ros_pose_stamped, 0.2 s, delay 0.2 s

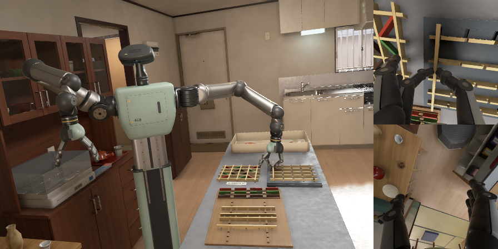R 445 -326 357, 0 0 -100, 0 100 0, 126, tips 0 -75 145, 23 74 147, 0 74 147, -23 74 147. L 170 669 54, -6 -11 -99, 48 87 -12, 0, tips 0 8 144, 23 -77 145, 0 -9 146, -23 -80 145. Base. Camera 1659 -128 687, -96 20 -20, 23 97 -11
right_pose: {position: {x: 0.4446, y: -0.3258, z: 0.3568}, orientation: {x: 0.000, y: -1.000, z: 0.000, w: 0.001}}
right_gripper: {position: 0.1261}
right_thumb: {thumb_x: 0.0000, thumb_y: -0.0753, thumb_z: 0.1451}
right_index: {index_x: 0.0230, index_y: 0.0736, index_z: 0.1467}
right_middle: {middle_x: 0.0000, middle_y: 0.0736, middle_z: 0.1467}
right_ring: {ring_x: -0.0230, ring_y: 0.0736, ring_z: 0.1467}
left_pose: {position: {x: 0.1698, y: 0.6694, z: 0.0542}, orientation: {x: -0.250, y: -0.966, z: 0.060, w: 0.017}}
left_gripper: {position: 0.0000}
left_thumb: {thumb_x: 0.0000, thumb_y: 0.0080, thumb_z: 0.1442}
left_index: {index_x: 0.0230, index_y: -0.0775, index_z: 0.1455}
left_middle: {middle_x: 0.0000, middle_y: -0.0092, middle_z: 0.1459}
left_ring: {ring_x: -0.0230, ring_y: -0.0795, ring_z: 0.1447}
base: {forward: 0.0000, left: 0.0000, turn_left: 0.000}

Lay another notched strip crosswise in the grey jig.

right_pose: {position: {x: 0.4447, y: -0.3259, z: 0.3567}, orientation: {x: 0.000, y: -1.000, z: 0.000, w: 0.000}}
left_pose: {position: {x: 0.1696, y: 0.6700, z: 0.0487}, orientation: {x: -0.250, y: -0.966, z: 0.062, w: 0.009}}
left_thumb: {thumb_x: 0.0000, thumb_y: -0.0101, thumb_z: 0.1343}
left_index: {index_x: 0.0230, index_y: -0.0774, index_z: 0.1456}
left_middle: {middle_x: 0.0000, middle_y: 0.0208, middle_z: 0.1279}
left_ring: {ring_x: -0.0230, ring_y: -0.0794, ring_z: 0.1448}
